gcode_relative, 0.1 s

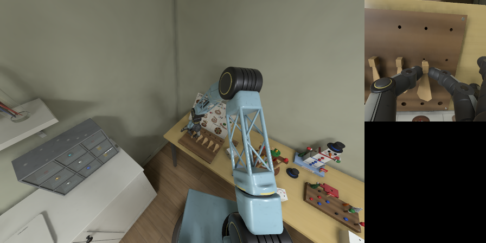R 677 298 869, -1 7 -100, 40 91 6, 7, tips 0 -16 176, 30 104 171, 0 14 178, -30 105 172. Base. Camera 17 223 1759, 66 17 -73, 25 -97 0

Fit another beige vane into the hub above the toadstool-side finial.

G91 G1 X0.0 Y0.3 Z0.2 A0.0 B0.0 C0.0 S0.0
M100 (index) 0.0 -2.3 1.0
